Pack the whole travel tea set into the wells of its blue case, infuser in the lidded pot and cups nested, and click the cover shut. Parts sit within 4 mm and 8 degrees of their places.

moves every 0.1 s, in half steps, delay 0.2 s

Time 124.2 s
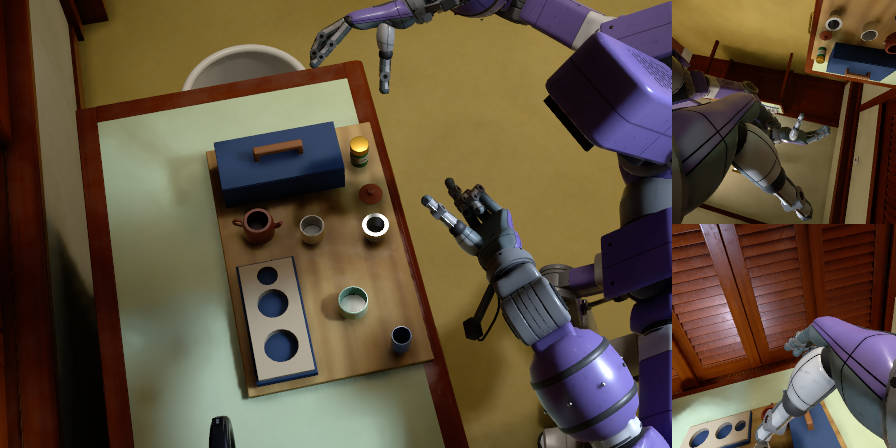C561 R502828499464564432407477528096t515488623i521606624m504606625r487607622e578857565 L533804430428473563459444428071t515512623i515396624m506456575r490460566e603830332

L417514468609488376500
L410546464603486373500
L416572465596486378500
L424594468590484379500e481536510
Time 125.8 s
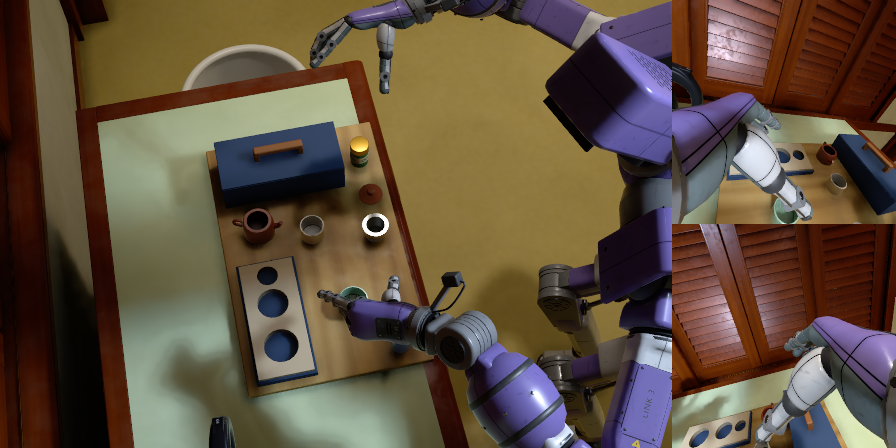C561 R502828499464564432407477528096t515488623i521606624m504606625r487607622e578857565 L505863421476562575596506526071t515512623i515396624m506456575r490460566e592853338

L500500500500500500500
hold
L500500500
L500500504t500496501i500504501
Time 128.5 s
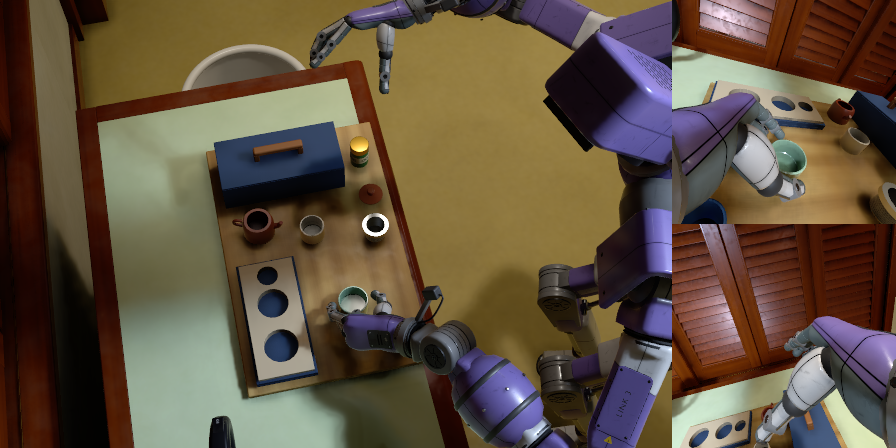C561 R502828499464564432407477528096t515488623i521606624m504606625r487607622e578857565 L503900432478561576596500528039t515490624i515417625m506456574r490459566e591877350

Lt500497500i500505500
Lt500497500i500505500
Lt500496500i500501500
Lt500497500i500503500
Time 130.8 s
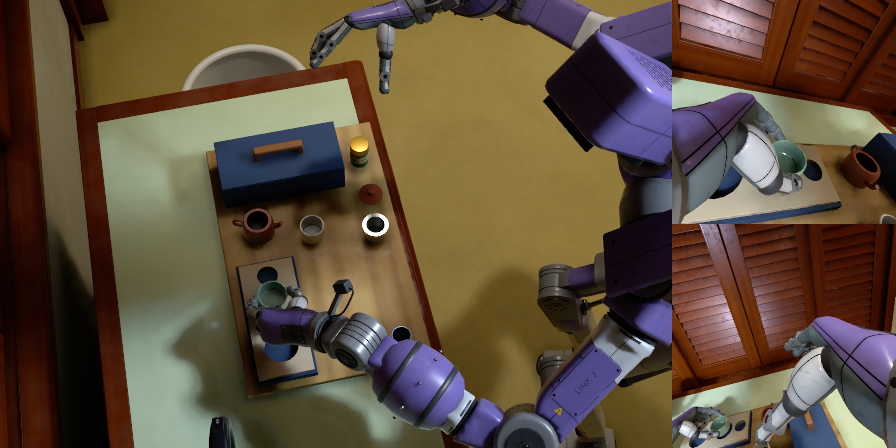C561 R502828499464564432407477528096t515488623i521606624m504606625r487607622e578857565 L469893432478561576596500527030t515485624i515424625m506455563r489457556e567874363

L497506501
L497510501
L497512501
L500514500
L500512500
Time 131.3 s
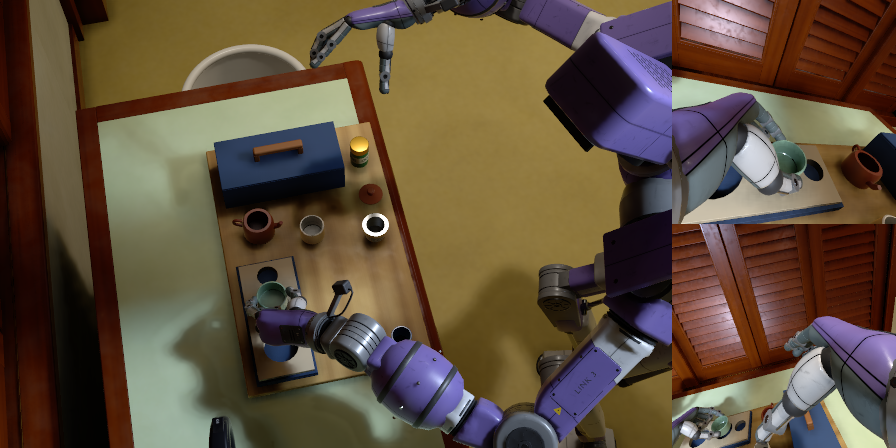C561 R502828499464564432407477528096t515488623i521606624m504606625r487607622e578857565 L468894432478561576596500528030t515485624i515424625m506455563r489457556e567874364

L500512500
L500512500
L500512500
L500512500
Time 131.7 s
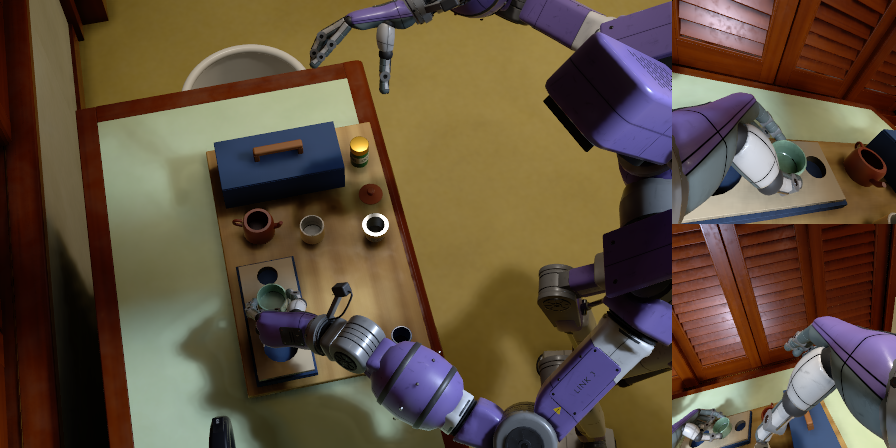C561 R502828499464564432407477528096t515488623i521606624m504606625r487607622e578857565 L468896432478561576596500528030t515485624i515424625m506455563r489457556e567875364

hold
hold
Lt501489499i501511499
L500500500t500495500i500505500
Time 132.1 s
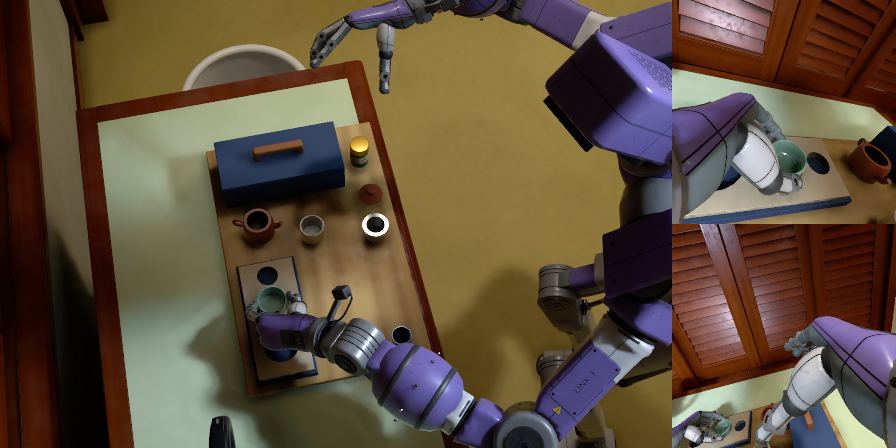C561 R502828499464564432407477528096t515488623i521606624m504606625r487607622e578857565 L468898432478561576596500528030t515485624i515424625m506455563r489457556e568876365

Lt500501500i500500499
Lt500501500i500499500
L500500500t500502500i500498500
L500496500t500502500i500498500
L502482501t500504500i500497500e495488493
L503466506t500502500i500497500m500501504r500501503
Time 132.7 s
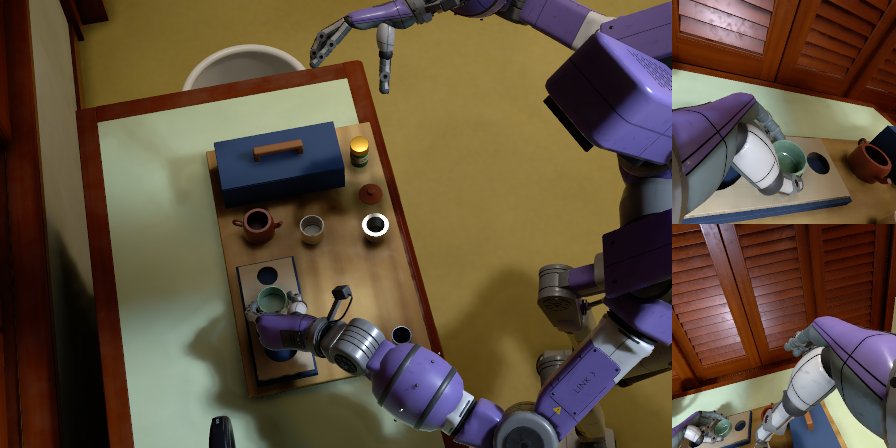C561 R502828499464564432407477528096t515488623i521606624m504606625r487607622e578857565 L468898432478561576596500528033t515487624i515422625m506455563r489457556e568876365

L517460531500506500500i500497500m500500506r500501505
L532464557500510500500m500500506r501501505
L545476582500516500500m500500506r501501506
L551490587500518500500m500501505r500501505
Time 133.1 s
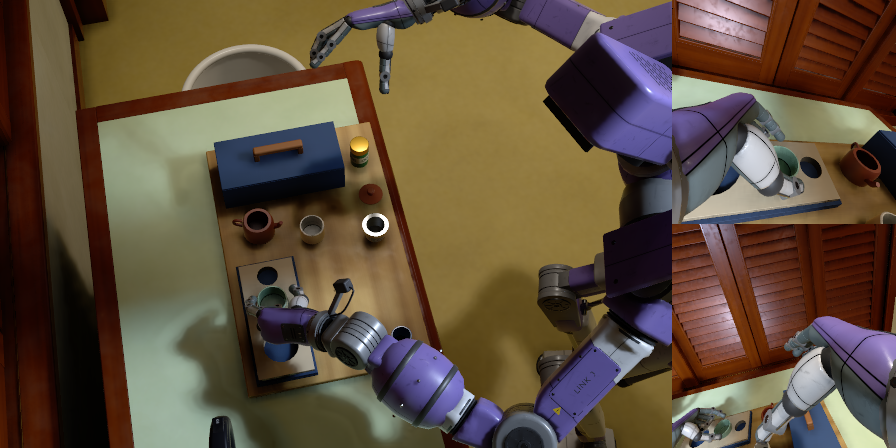C561 R502828499464564432407477528096t515488623i521606624m504606625r487607622e578857565 L469893434479561576596500527037t515489624i515418625m506456566r489458558e567874364

L552498590500518500500m500501504r500501504
L548498581500516500500
L537500563r500500501e492508521
L527500545500506500500r500500501e495506516
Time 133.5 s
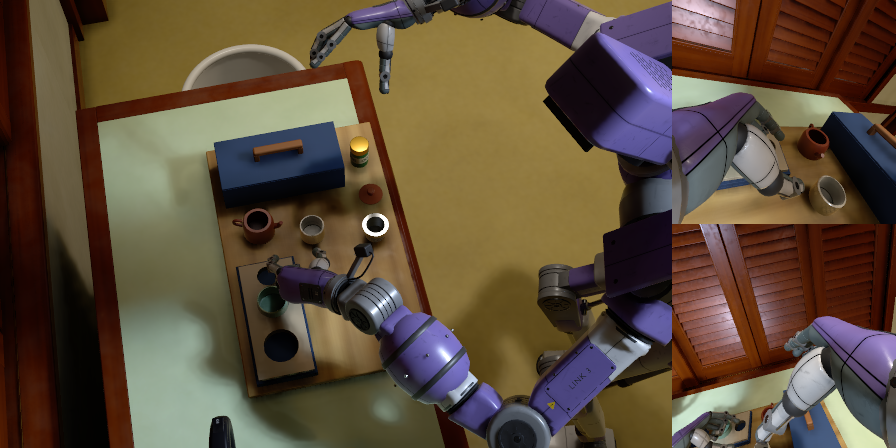C561 R502828499464564432407477528096t515488623i521606624m504606625r487607622e578857565 L480890451488562578599500515038t515489624i515418625m506457573r490460565e565877368

L513500521
L505502507
hold
hold
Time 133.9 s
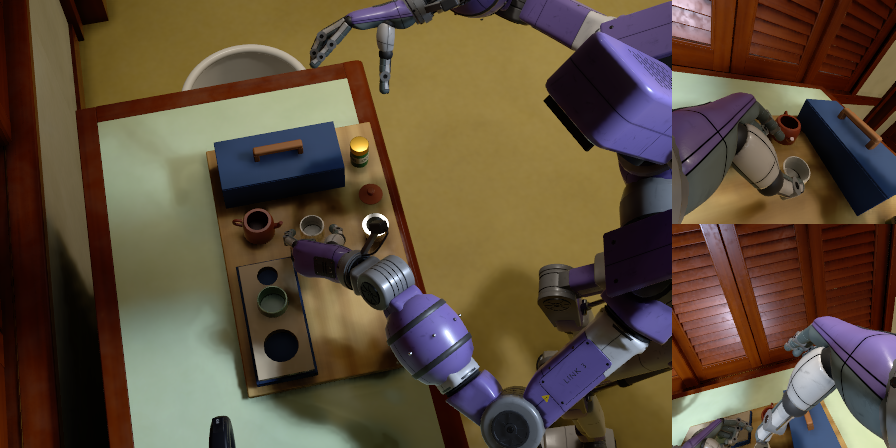C561 R502828499464564432407477528096t515488623i521606624m504606625r487607622e578857565 L486890461492562578599500510037t515489624i515418625m506457574r490460566e564879372

L499516513
L498532524
L498542531
L497538529
L497524517
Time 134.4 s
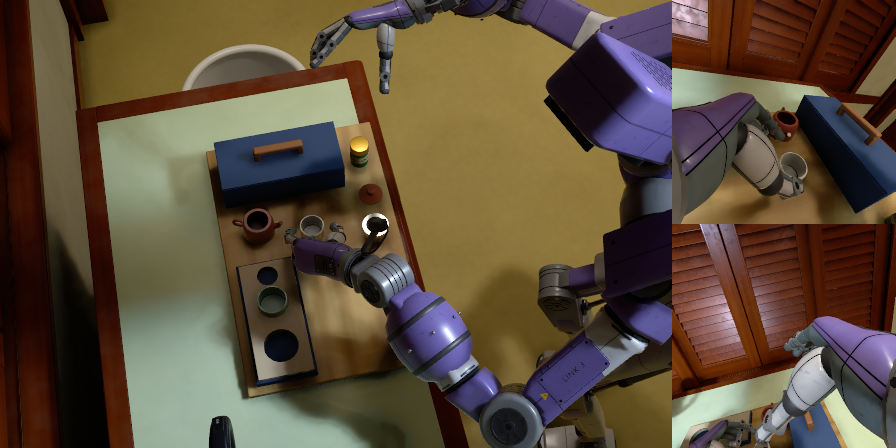C561 R502828499464564432407477528096t515488623i521606624m504606625r487607622e578857565 L485893464492562578599500510037t515489624i515418625m506457574r490460566e564880374

hold
hold
Lt500497500i500503500
Lt500495500i500505500
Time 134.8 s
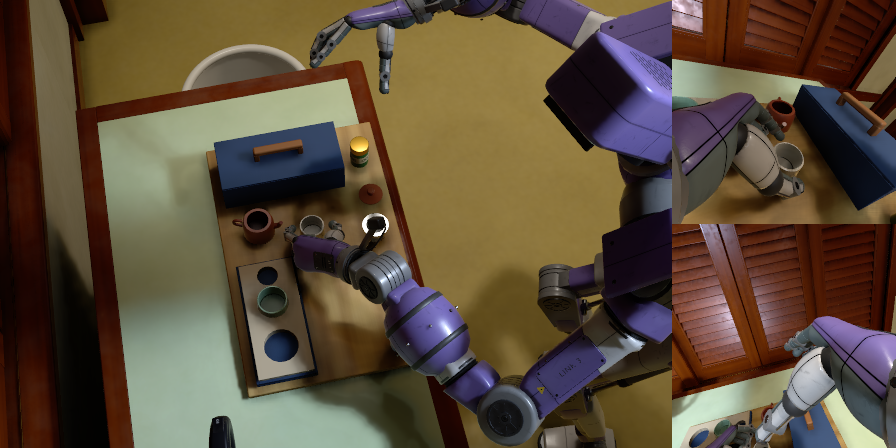C561 R502828499464564432407477528096t515488623i521606624m504606625r487607622e578857565 L485898468492562578599500510037t515489624i515418625m506457574r490460566e564883378

Li500505500
Lt500496500i500505500
Lt500496500i500505500
Li500505500
Lt500496500i500505500
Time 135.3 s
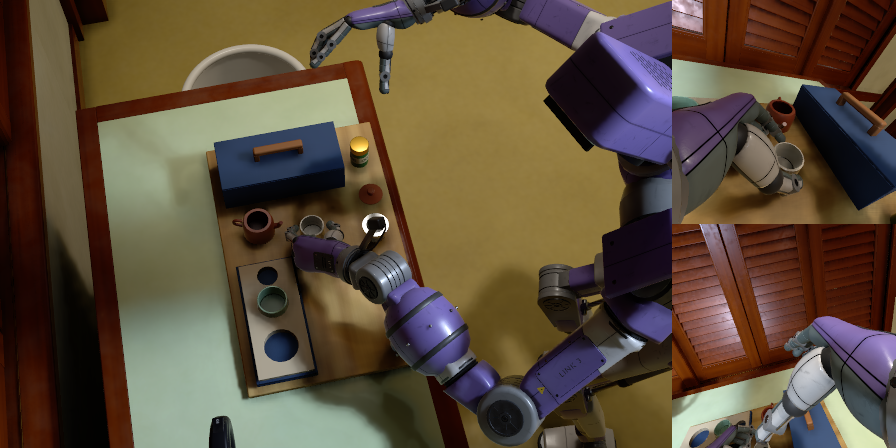C561 R502828499464564432407477528096t515488623i521606624m504606625r487607622e578857565 L485898468492562578599500510030t515485624i515423625m506457574r490460566e564883378

Lt500496500i500505500
Lt500498500i501502500
Lt500494499i501506499m500500499r500500498
Lt500489498i501510498m500500497r500500497
Li501511498
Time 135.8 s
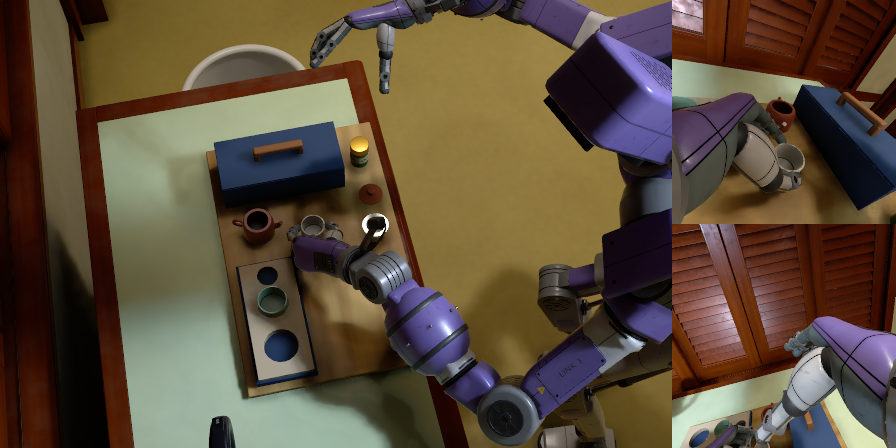C561 R502828499464564432407477528096t515488623i521606624m504606625r487607622e578857565 L485898467492562578599500510026t515482625i515427626m506457574r490460566e564883378

L499496502t501488498i501513498m500500497r500500497
L500482500m500500497r500500497
L498464496m500500497
L490444478500496500500t501488498m500500497r500500497
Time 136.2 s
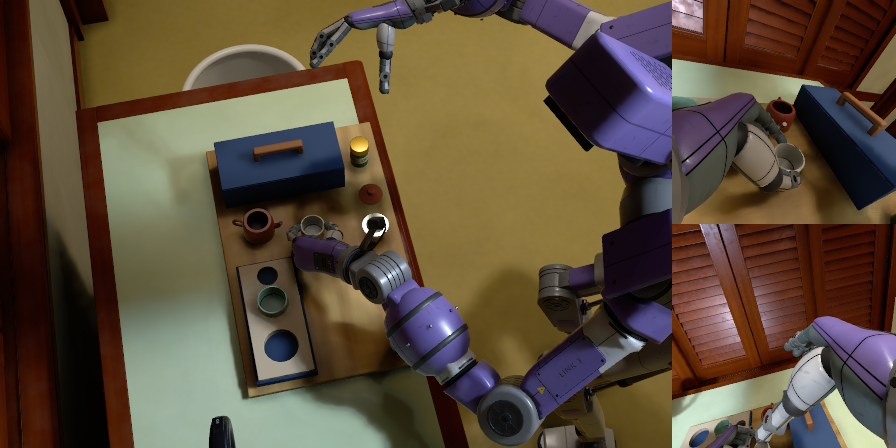C561 R502828499464564432407477528096t515488623i521606624m504606625r487607622e578857565 L485898468492562578599500510024t515481624i515427625m506457571r490460563e564883378

L481432457500490500500
L471446430500488500500m500500497r500499497e495466460
L460464413500486500500e504466454
L455484398501486498500m500500497r500499498e511470453
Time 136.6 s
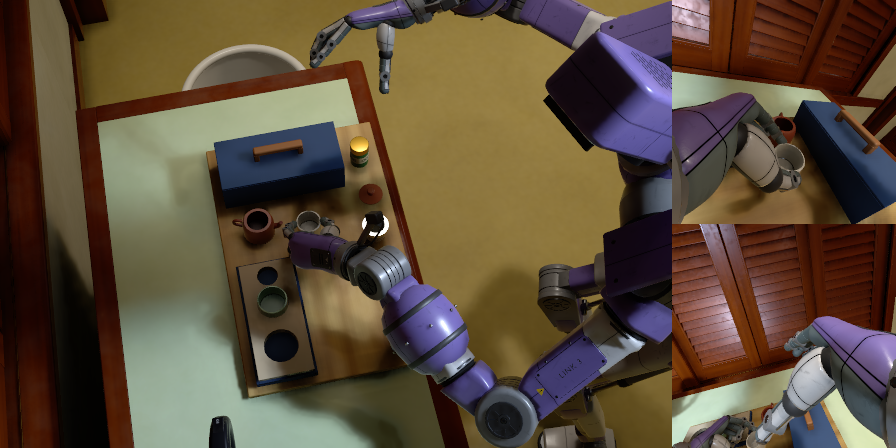C561 R502828499464564432407477528096t515488623i521606624m504606625r487607622e578857565 L483888463489562578599500513024t515481624i515428626m506457567r490460559e562879375

L456494401500486500500e514478460
L460504410500488500500e514484469
L467508425500490500500m500499499r500499499e511486476
L477514448
